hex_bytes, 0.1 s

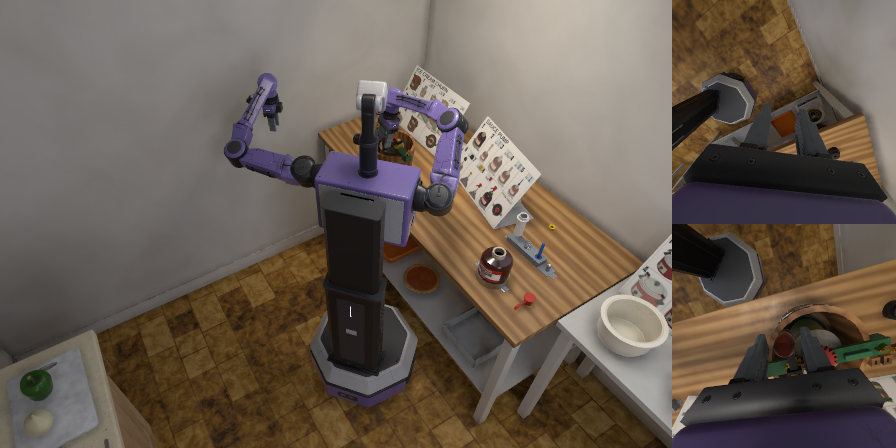R 157 1295 1711, -15 99 -6, -42 -1 91, 46. L -323 1241 1779, 0 100 0, 18 0 98, 35. Base. Camera 2335, -3 73 69, 100 4 0

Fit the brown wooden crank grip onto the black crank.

8008008008008008007428008008008008008009FE800800800
